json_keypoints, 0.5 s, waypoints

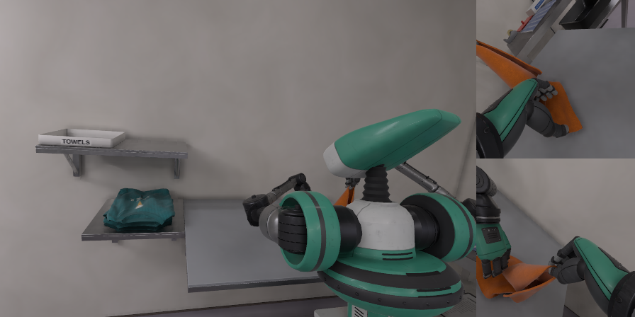R 536 -266 1048, 23 4 -97, 96 15 23, 0, tips 15 38 125, 22 51 126, 1 50 126, -13 47 121, -28 49 109. L 525 -113 867, 0 -1 -100, 34 94 -1, 71, tips 15 -4 124, 21 -90 126, 4 -90 125, -13 -90 122, -28 -92 108. Base. Camera -474 525 1354, 95 -23 -19, -22 -97 9
{"right": {"points": [509.1, -270.6, 1165.3, 526.5, -267.2, 1046.2, 545.8, -264.2, 1050.8], "thumb": [14.9, 37.9, 124.6], "index": [22.2, 51.0, 125.9], "middle": [1.3, 50.5, 126.3], "ring": [-12.8, 46.7, 121.1], "little": [-27.9, 49.4, 108.7]}, "left": {"points": [525.0, -111.2, 987.4, 540.5, -69.8, 866.9, 509.4, -155.6, 868.0], "thumb": [14.6, -3.6, 124.4], "index": [21.2, -89.7, 125.5], "middle": [4.2, -89.9, 125.3], "ring": [-12.5, -90.4, 121.5], "little": [-27.5, -92.3, 108.1]}, "base": [0.0, 0.0, 0.000]}

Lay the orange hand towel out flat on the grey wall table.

{"right": {"points": [509.1, -270.2, 1165.5, 526.5, -266.9, 1046.4, 545.7, -263.9, 1051.0], "thumb": [19.6, 72.0, 107.1], "index": [18.7, 30.6, 115.9], "middle": [4.4, 39.4, 120.4], "little": [-27.8, 49.9, 108.7]}, "left": {"points": [522.2, -117.3, 958.6, 537.7, -76.3, 838.0, 506.8, -161.8, 839.2], "thumb": [14.7, -4.0, 124.4], "index": [21.2, -89.9, 125.5], "middle": [4.2, -90.1, 125.3], "ring": [-12.5, -90.6, 121.5], "little": [-27.9, -91.8, 108.1]}, "base": [-0.1, 0.1, 0.000]}
